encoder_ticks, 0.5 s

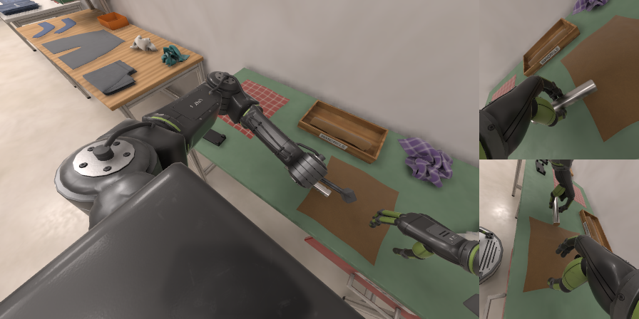R joints 70 78 -86 125 90 -44 -20, 369 -227 953, 1 0 -100, 47 88 1, 56, tips 15 11 124, 24 82 125, 6 82 125, -10 40 66, -22 39 60. L joints 76 23 -101 120 34 -90 103, 407 21 916, 0 0 -100, -100 0 0, 20, tips 14 -32 124, 23 -67 125, 6 -68 125, -10 -43 56, -22 -42 51. Torso joints 474. Base. Head 40 58. Camera 77 42 1428, 40 34 -85, 64 -77 0
2846,2935,1073,3469,3069,1546,1819,56,15,11,124,24,82,125,6,82,125,-10,40,66,-22,39,60,2918,2311,895,3417,2438,1028,3217,20,14,-32,124,23,-67,125,6,-68,125,-10,-43,56,-22,-42,51,474,0,0,2048,2503,2708

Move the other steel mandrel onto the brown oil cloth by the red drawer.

2848,2933,1073,3473,3062,1544,1829,56,15,11,124,24,82,125,6,83,125,-10,40,66,-22,40,60,2920,2317,897,3425,2439,1027,3217,5,17,-59,113,22,-52,120,6,-56,120,-11,-43,56,-22,-42,51,474,3,-113,2048,2503,2708
